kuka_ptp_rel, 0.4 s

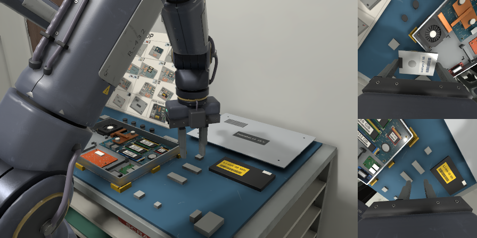R joints -11 38 3 98 -28 51 -22, 479 -122 78, 1 1 -100, 81 -58 0, 33. L joints 7 31 -3 95 -23 52 -44, 483 307 81, 1 0 -100, -74 -67 -1, 99. Torso joints 530. Base. Camera -31 -531 431, 69 61 -39, 66 -75 -2

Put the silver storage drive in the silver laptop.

R: PTP_REL {A1 12.44, A2 6.51, A3 5.81, A4 -14.44, A5 -3.66, A6 6.30, A7 -37.01}
R: GRIP(85.9)
L: PTP_REL {A1 -2.10, A2 -2.82, A3 6.44, A4 13.91, A5 -7.24, A6 -6.34, A7 -17.13}
L: GRIP(94.5)
